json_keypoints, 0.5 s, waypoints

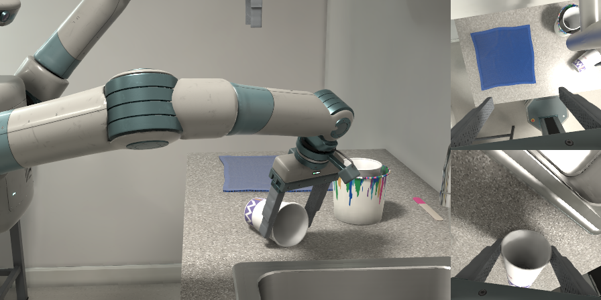R 682 -176 38, -20 36 -91, -88 -47 0, 88. L 650 183 412, 0 0 -100, 0 -100 0, 128. Camera 514 -1240 475, 5 97 -26, 100 -5 -1
{"right": {"points": [706.1, -219.4, 147.7, 730.3, -150.1, 38.4, 634.7, -201.2, 38.6]}, "left": {"points": [650.6, 183.3, 531.7, 650.4, 109.5, 411.6, 650.4, 257.5, 411.8]}}

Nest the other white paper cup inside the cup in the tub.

{"right": {"points": [706.4, -219.1, 147.6, 727.8, -151.2, 38.3, 637.5, -199.5, 38.6]}, "left": {"points": [650.5, 183.3, 531.7, 650.4, 109.4, 411.6, 650.4, 257.4, 411.7]}}
